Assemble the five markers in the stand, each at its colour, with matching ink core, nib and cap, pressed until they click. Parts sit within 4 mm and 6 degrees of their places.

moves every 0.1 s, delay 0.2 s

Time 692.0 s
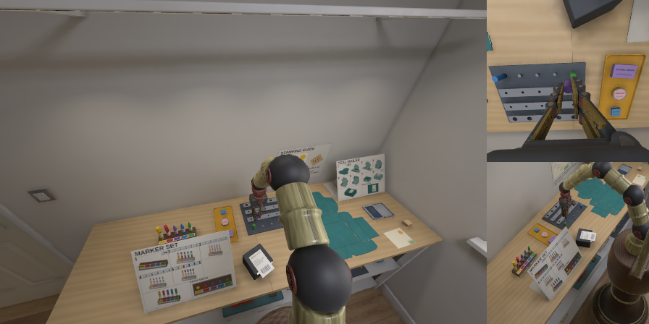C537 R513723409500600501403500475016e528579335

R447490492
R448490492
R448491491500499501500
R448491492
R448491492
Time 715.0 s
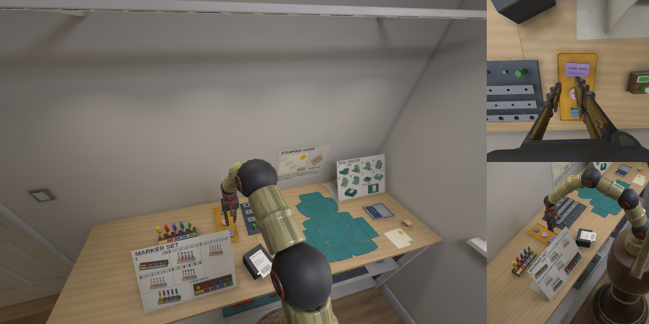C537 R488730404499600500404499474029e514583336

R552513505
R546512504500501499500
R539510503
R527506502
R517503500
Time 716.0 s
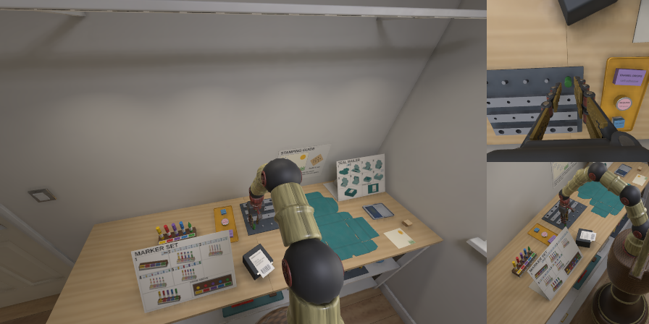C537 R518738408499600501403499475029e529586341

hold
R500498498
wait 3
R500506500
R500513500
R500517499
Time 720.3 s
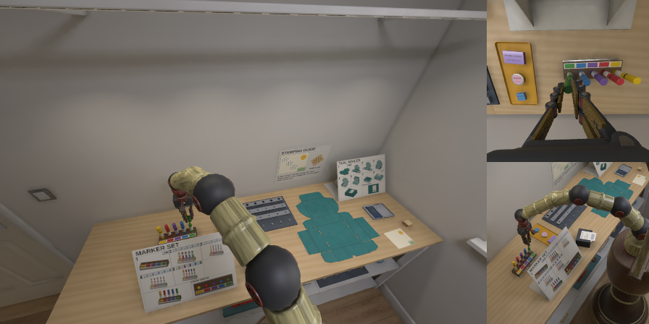C537 R424713399500600501404500472016e484590328

R501498499
hold
R501500499
R502504499
R502508499
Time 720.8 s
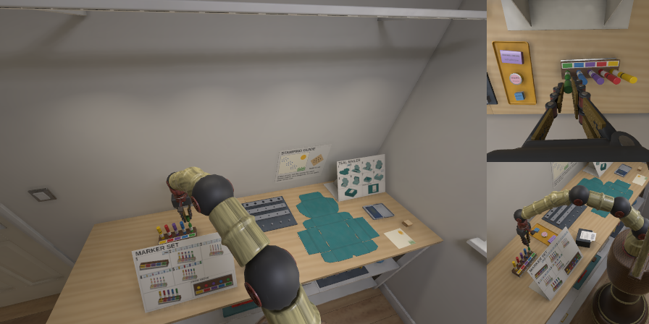C537 R423713399500600501404500472016e483590328

R502510499
R501509499
R502509499
R502508499
R502508499
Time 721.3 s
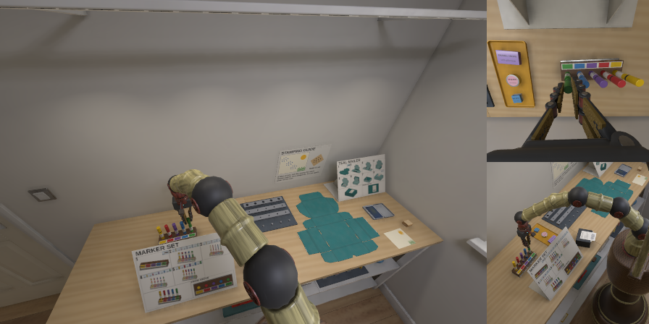C537 R423719398500600501404500472016e482593329

R501507499
R501508499
R502508499
R503509497
R503511497
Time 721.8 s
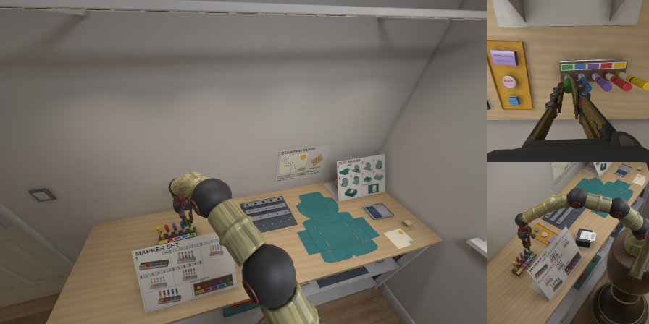C537 R423723399499600501404500472016e481595330

hold
hold
R502506498
R502501499
R502496499
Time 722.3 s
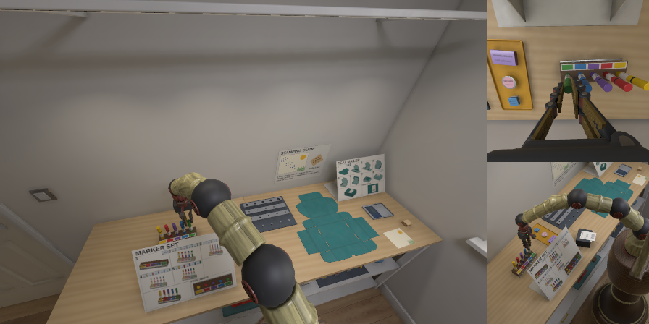C537 R423723400500600501404500472016e480596331

R502492498
R502491498
hold
hold
hold
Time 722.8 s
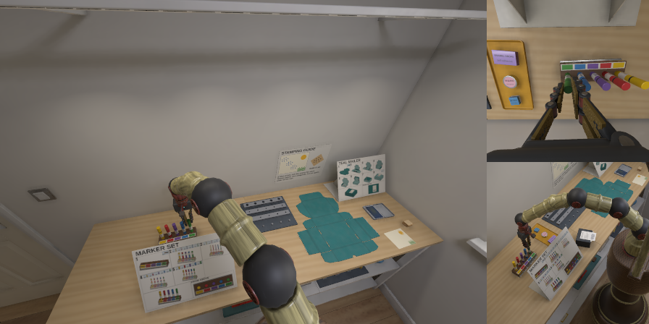C537 R423721398500600501404500472016e482594330

hold
hold
R502498500
hold
hold
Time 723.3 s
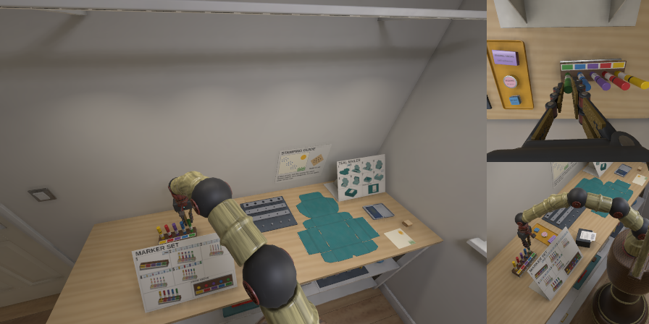C537 R424721399500600501404500472016e482594329

hold
R502501499
R502504499500499500512
R502504499
hold
R502499499
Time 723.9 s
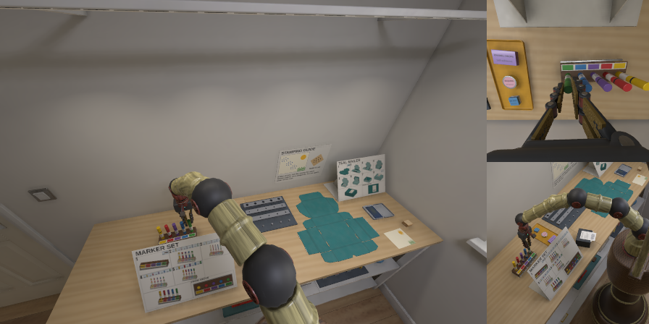C537 R424723399500600500404500471016e482595330

hold
hold
hold
hold
hold
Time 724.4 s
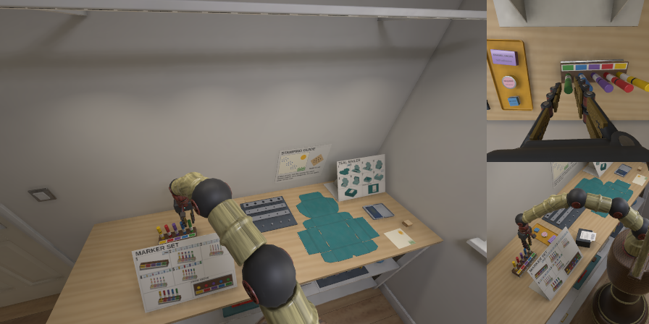C537 R424723399500600500404500471028e482595330

R502492496
R504484492
R506471485
R507461479500500501532
R507458477
R507462480
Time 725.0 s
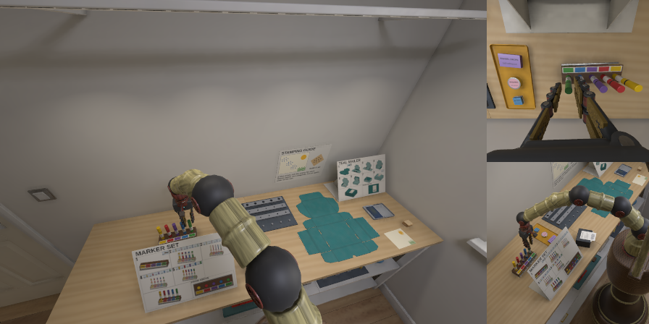C537 R426711392498600501404499471028e485585324

R505473486
R503484492
R502493496
hold
R502497499
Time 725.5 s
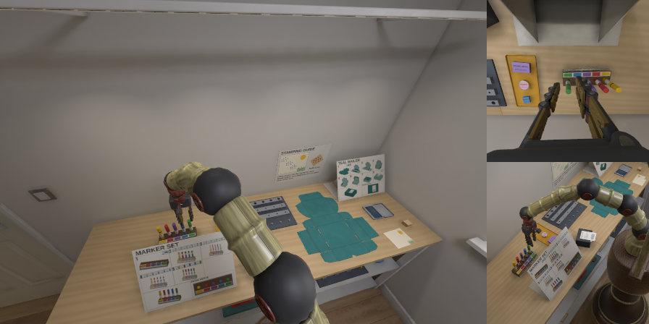C537 R427701387499600501404499471048e488576319

hold
hold
hold
hold
hold
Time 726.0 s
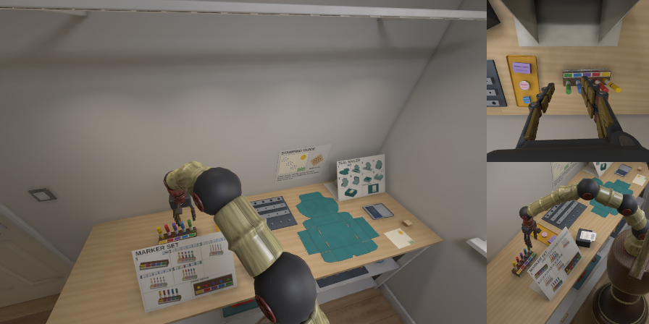C537 R427701387499600500404499471060e489576318

hold
hold
hold
hold
hold
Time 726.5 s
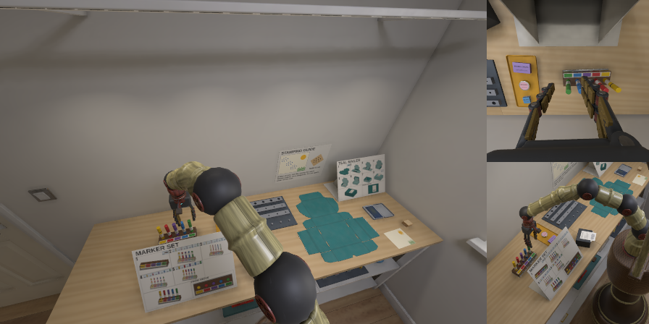C537 R427701387499600500404499471060e489576318

hold
hold
hold
hold
hold
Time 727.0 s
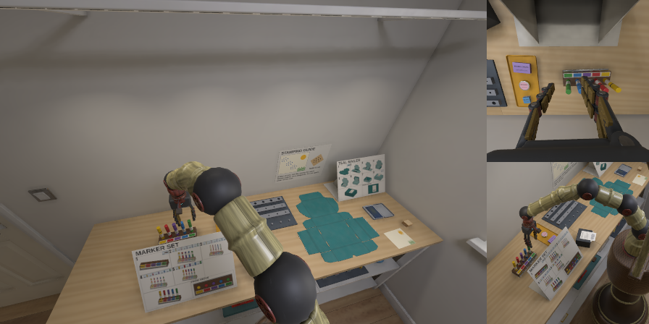C537 R427701387499600500404499471060e489576318

done
